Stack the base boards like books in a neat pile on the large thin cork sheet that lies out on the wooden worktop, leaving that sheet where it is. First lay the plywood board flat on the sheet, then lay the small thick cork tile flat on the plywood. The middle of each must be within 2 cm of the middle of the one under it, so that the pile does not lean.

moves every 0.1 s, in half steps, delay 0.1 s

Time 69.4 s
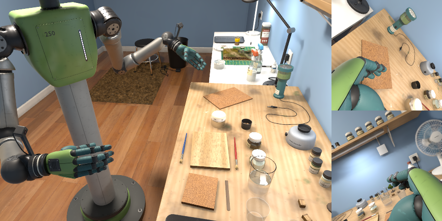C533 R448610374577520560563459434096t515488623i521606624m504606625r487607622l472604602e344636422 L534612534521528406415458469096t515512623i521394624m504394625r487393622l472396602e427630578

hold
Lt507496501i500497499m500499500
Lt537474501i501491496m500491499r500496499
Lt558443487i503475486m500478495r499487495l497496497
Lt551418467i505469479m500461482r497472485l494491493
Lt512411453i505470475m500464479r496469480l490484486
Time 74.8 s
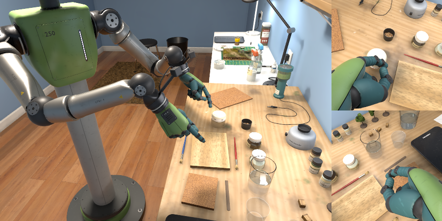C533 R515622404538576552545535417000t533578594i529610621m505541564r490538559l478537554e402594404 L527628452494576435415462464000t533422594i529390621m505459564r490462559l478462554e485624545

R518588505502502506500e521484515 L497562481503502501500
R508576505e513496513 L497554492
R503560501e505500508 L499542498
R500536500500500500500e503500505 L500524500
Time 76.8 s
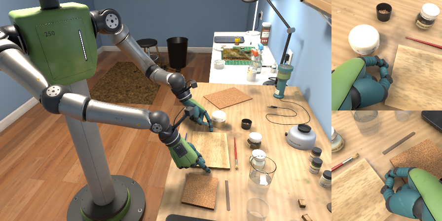C533 R521654403535578552542536417000t533578594i530608622m505541564r490538559l478537554e410589411 L528653448493578438414463464000t533422594i530392622m505459564r490462559l478462554e478629545

Ri497502499 L499508498501500504500i498498499
R499506506 L498506494i497498499
R500502512i497502499 L498500489
R502500518i497501500 L496500483i497499500
R503500522 L497502481
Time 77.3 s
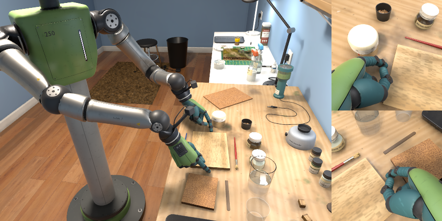C533 R521654404535578552541537417000t533578594i529611621m505541564r490538559l478537554e410589411 L528653447493578438414463464000t533422594i528389621m505459564r490462559l478462554e479629544

R502502518 L496502483i499501501
R502502511
Ri500497501
Ri500496502 L498502497i500504501
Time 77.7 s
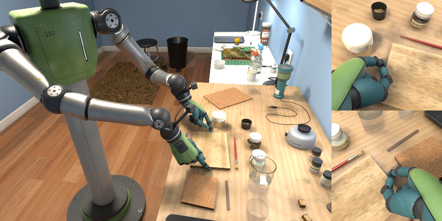C533 R521653407535578552541537417000t533578594i527613620m505541564r490538559l478537554e411590412 L528653444493578438415463463000t533422594i527387621m505459564r490462559l478462554e479629541

Ri500495502 Li501504501
Ri500495502
Ri501495502 Li501505502
R499500506i501495502 Li501505502
R500498507i501494502 L499498496i501506502
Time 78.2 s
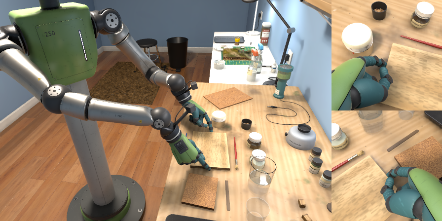C533 R521654407535578552541537417000t533578594i528612621m505541564r490538559l478537554e411589412 L528653444493578438415463463000t533422594i528387620m505459564r490462559l478462554e479629541

R500492507 L498492494
R502484506 L497484495i502507502
R502478506i501493503 L498478497
R502476506i501492503 L499476496
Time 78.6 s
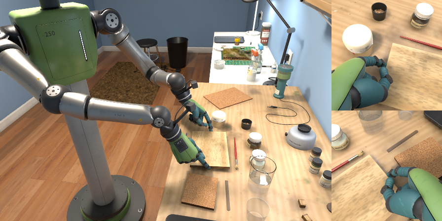C533 R521652407534578552540538417000t533578594i528613620m505541564r490538559l478537554e410589411 L527651444492578438415462463000t533422594i527389621m505459564r490462559l478462554e479629540

R502474506i501491503 L499474496i503506502
R502474506i501490503e500482488 L498474497
R503480508i501491503e501482490 L498482497i504507503
Ri502491503
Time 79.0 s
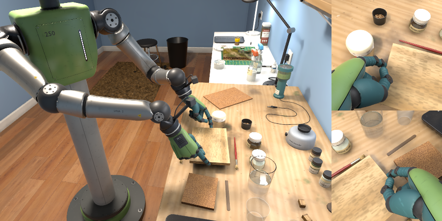C533 R521647407535578552540538417000t533578594i528611621m505541564r490538559l478537554e410587408 L527646444492578438415462463000t533422594i528389621m505459564r490462559l478462554e480628540

hold
hold
Ri502490503
hold
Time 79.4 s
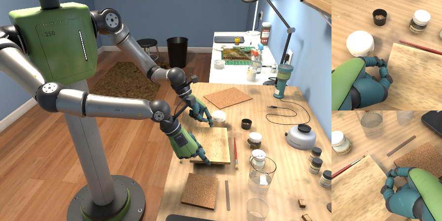C533 R521647407535578552540538417000t533578594i528611621m505541564r490538559l478537554e410585408 L528646444492578438415462462000t533422594i529389621m505459564r490462559l478462554e481628539

hold
R502480511i501490503 L498480494
R502462511 L498462494i503508502
R503446508 L497446495
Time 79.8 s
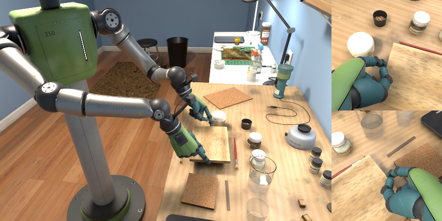C533 R521644407535578552540538416000t533578594i529611621m505541564r490538559l478537554e409585407 L528644444493578438416462462000t533422594i529388621m505459564r490462559l478462554e481628539

R500444514i501490503 L497442499
R494450542501490497500 L507448522i503509503
R485466569501484497500i501490503 L518462550e518480543
R478480595499480498500i502489503e486498483 L524476573499504503500
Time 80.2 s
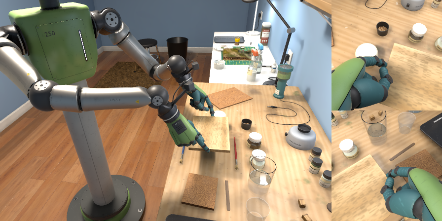C533 R520634411534578553542537417000t533578594i528611621m505541564r490538559l478537554e408581403 L529633448493578438416462462000t533422594i529389621m505459564r490462559l478462554e484626538

R477488608499478496500e489502490 L526486583
R476496613499476496500e493510497 L527492585501506502500i502510503
R474498615501476497500e499512506 L526494583501506502500
R477500618501474497500e504512509 L526496583501504504500
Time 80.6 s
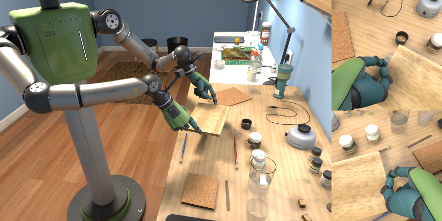C533 R514633432528578555554535423000t533578594i528608622m505541564r490538559l478537554e405582401 L535630466491579439416461462000t533422594i530389621m505459564r490462559l478462554e485621554

R478500620501474494500e508514516 L526496583i501511503
R479502618501476494500e513514520 L524498580501504502500
R479502621501476494500e517512527 L522500578501504502500i500512504
R482504619501476494500i505495501e521512532 L521502577i500513504
